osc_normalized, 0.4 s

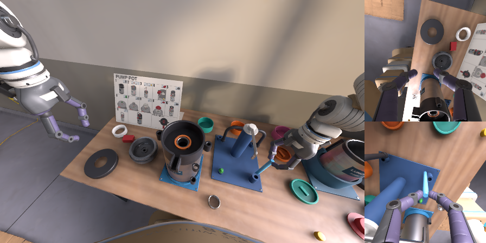R 306 -332 172, 0 14 -99, -100 0 0, 8, tips 0 -12 145, 0 13 146. L 317 291 330, 0 0 -100, 100 0 0, 34, tips 0 26 146, 0 -25 147. Base. Camera 102 0 594, 68 1 -73, 1 -100 0

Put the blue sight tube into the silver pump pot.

[-0.007, 0.005, 0.458, 0.001, -0.003, -0.020, 1.00, 0.000, 0.000, 0.000, 0.000, 0.000, 0.000, 0.000, 0.000, 0.000, 0.000, 0.000, 0.000, 0.46, 0.000, 0.000, 0.000, 0.000, 0.000, 0.000, 0.000, 0.000, 0.000]
